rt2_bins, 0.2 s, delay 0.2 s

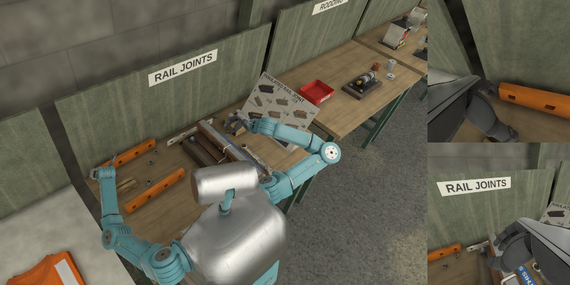R 449 -331 315, 45 54 -71, 77 -64 0, 24, tips 15 27 124, 21 66 125, 4 66 125. L 745 174 41, 23 -48 -85, -72 -66 18, 85, tips 15 3 125, 24 -99 125, 6 -96 125. Base. Camera -234 436 1329, 48 -48 -74, -64 -76 8

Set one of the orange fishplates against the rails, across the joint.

0 128 128 128 128 128 128 191 128 128 128 128 128 128 128 128 128 121 122 128 128 128 128 36 128 128 128 129 129 128 128 128 128 128 128 128
